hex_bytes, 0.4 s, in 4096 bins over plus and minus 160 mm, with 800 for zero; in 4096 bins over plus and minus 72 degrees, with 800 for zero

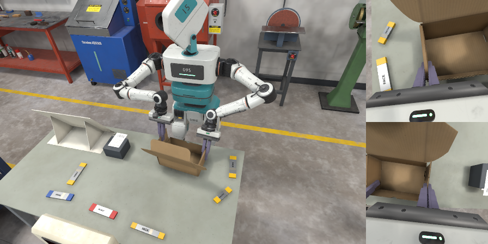R -185 927 902, -8 98 -19, -92 0 38, 2. L 54 1033 835, -21 85 -48, -92 -1 39, 9. Base. Camera 1869, -5 67 74, 100 7 0

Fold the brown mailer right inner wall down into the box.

7D3A22728848840819917800800800800800800FFF800800800
